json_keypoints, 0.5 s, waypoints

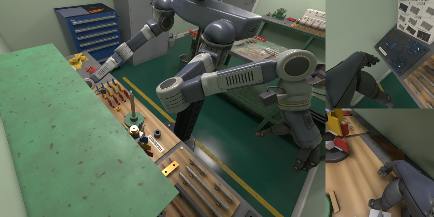R 585 34 74, -32 26 -91, 66 75 -2, 70, tips 15 5 124, 24 89 126, 6 89 125, -10 40 67, -21 39 59. L 179 621 423, 0 0 -100, 2 -100 0, 96, tips 15 12 123, 21 -106 124, 4 -106 125, -13 -107 122, -28 -104 102. Base. Camera 584 617 791, -38 -56 -74, -86 50 7
{"right": {"points": [623.4, 2.3, 183.0, 555.2, 0.0, 74.5, 614.5, 67.4, 73.0], "thumb": [15.3, 4.5, 124.5], "index": [23.6, 89.3, 125.6], "middle": [6.0, 89.3, 125.3], "ring": [-10.0, 40.0, 66.5], "little": [-21.4, 39.3, 59.3]}, "left": {"points": [179.3, 620.9, 542.5, 180.1, 562.6, 422.7, 177.7, 678.6, 422.4], "thumb": [15.1, 12.0, 123.1], "index": [21.1, -105.7, 124.2], "middle": [4.0, -106.2, 125.3], "ring": [-12.5, -106.9, 121.5], "little": [-28.1, -104.4, 102.2]}, "base": [0.0, 0.0, 0.000]}

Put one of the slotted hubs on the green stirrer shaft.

{"right": {"points": [633.0, -25.3, 203.1, 565.3, -7.6, 95.7, 645.9, 31.7, 89.0], "thumb": [15.3, 4.3, 124.5], "index": [24.1, 88.7, 125.6], "middle": [6.0, 89.1, 125.3], "ring": [-10.0, 40.6, 66.4], "little": [-21.2, 39.3, 59.3]}, "left": {"points": [179.1, 620.2, 542.8, 179.8, 562.1, 422.9, 177.5, 678.1, 422.8]}, "base": [0.1, 0.0, 0.000]}
